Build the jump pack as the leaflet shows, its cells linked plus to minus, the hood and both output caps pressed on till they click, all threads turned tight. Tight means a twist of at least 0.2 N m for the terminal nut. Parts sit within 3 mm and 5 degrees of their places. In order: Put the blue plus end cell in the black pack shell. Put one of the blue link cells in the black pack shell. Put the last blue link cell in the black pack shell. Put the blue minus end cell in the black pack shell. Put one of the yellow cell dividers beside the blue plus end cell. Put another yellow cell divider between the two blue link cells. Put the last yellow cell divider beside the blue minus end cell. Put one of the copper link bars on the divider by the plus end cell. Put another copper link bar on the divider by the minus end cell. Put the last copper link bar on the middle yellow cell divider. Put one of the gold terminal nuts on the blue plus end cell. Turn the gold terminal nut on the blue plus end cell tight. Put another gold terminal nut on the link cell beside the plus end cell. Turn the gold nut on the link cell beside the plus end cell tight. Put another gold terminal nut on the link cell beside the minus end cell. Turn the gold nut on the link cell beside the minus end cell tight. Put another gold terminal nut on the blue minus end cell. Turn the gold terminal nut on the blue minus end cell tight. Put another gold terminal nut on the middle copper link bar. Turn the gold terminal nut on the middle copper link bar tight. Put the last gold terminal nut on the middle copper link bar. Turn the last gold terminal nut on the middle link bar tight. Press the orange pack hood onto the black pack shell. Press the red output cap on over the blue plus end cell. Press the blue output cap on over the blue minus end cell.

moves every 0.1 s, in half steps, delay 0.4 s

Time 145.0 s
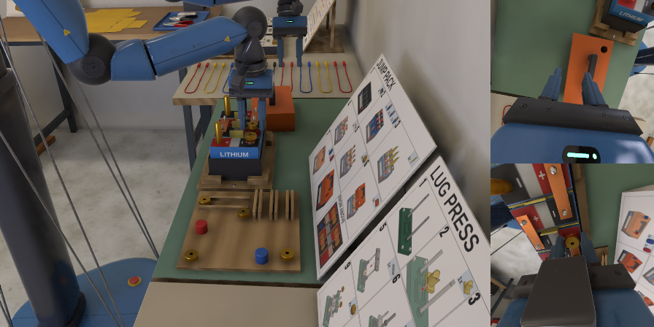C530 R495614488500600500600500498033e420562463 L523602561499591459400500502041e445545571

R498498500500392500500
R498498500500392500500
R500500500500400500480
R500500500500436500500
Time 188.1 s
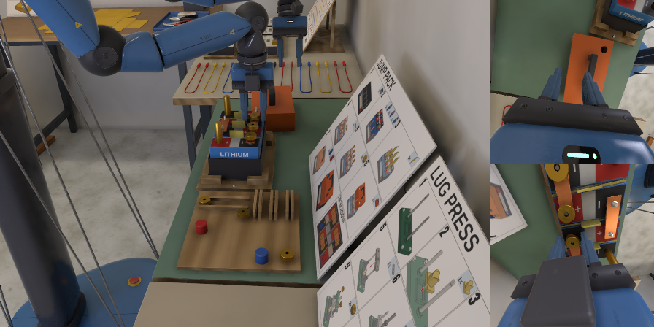C530 R496614500500600500400500498033e423559469 L523603561499591459400500502041e445545571

R500498500500398500500
R498500500500400500500
R500500500500400500500
R500500500500398500500
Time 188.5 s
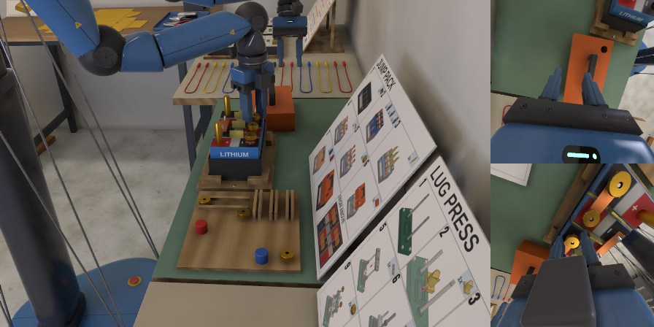C530 R496614501500600500429500430033e423559469 L523603561499591459400500502041e445545571

R500498500500400500500
R500498498500400500500
R500500498500398500500
R498500500500398500500
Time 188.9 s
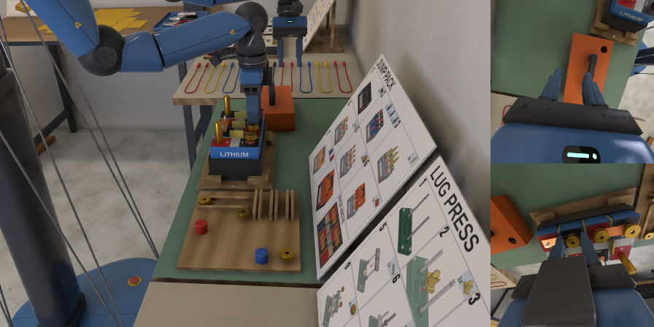C530 R496614501500600500488500401033e423559469 L523603561499591459400500502041e445545571

R498498500500400500500
R500498500500400500500
R500500500500400500500
R500500500500406500479
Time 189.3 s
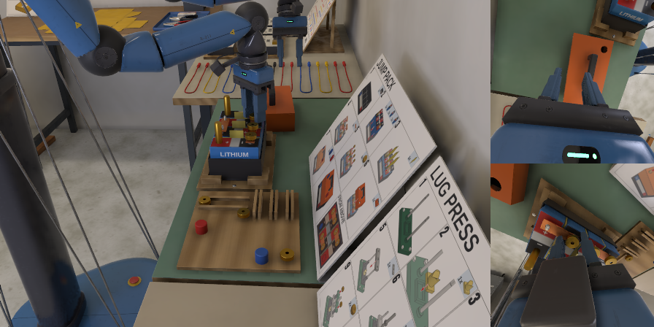C530 R497614500500600500568500427033e423559468 L523603561499591459400500502041e445545571

R500500500500438500500
R500500500500474500500
hold
hold
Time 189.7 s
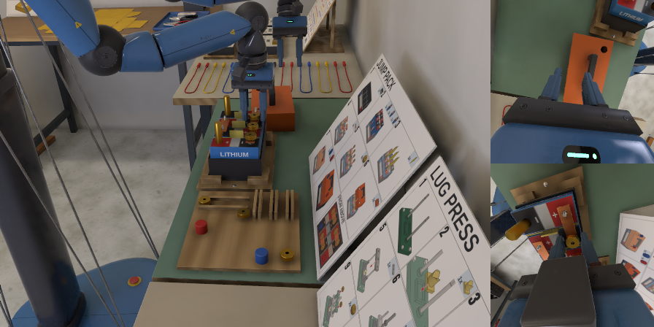C530 R496614501500600500600500495033e423559469 L523603561499591459400500502041e445545571

R498498500500500500500
hold
hold
hold
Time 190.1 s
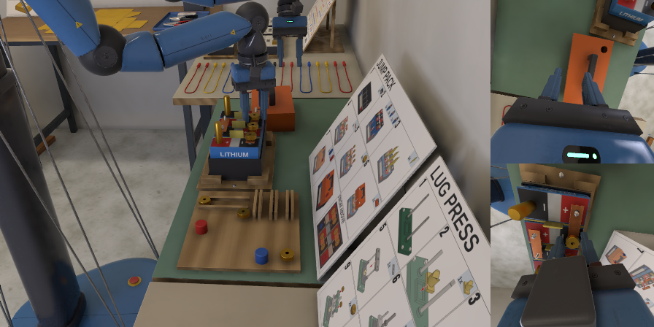C530 R497614501500600500597500523033e424559469 L523603561499591459400500502041e445545571

hold
hold
hold
R500500498
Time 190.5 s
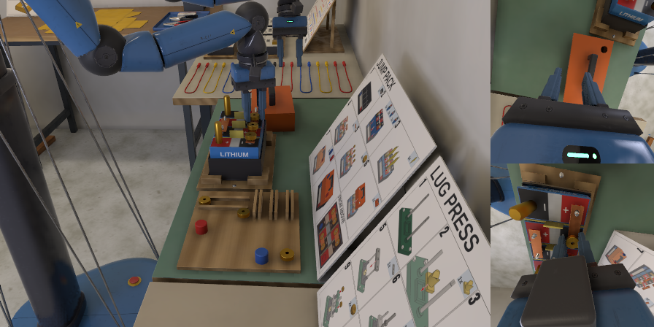C530 R496614501500600500597500523025e423559469 L523603561499591459400500502041e445545571

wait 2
R500502498498544500500
R500502498498590500500
R498502498500608500500
R498502498500608500500
R498502500500606500500
R498502500500608500500
R498502500500608500500
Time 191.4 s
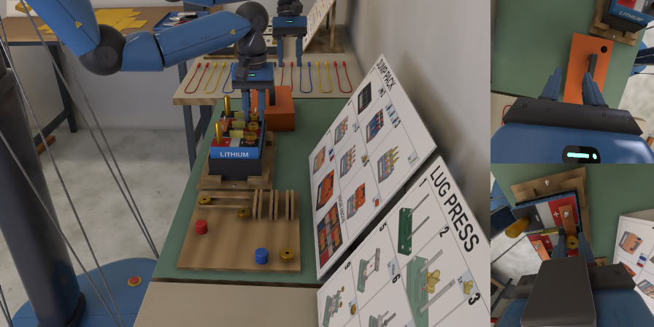C530 R496614501500600500598500480024e424559469 L523602562499591459400500502041e445545571

R498502500498608500500
R498502500498608500500
R498502500500606500500
R498502500500606500500
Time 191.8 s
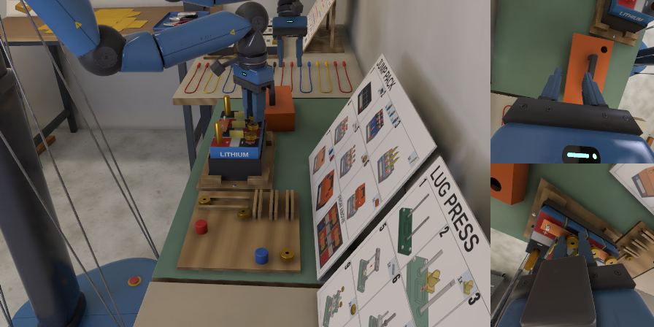C530 R497614500500600500561500420024e423559469 L523603561499591459400500502041e445545571

R498502500500608500500
R498502500500608500500
R498502500500608500500
R498502500500608500500
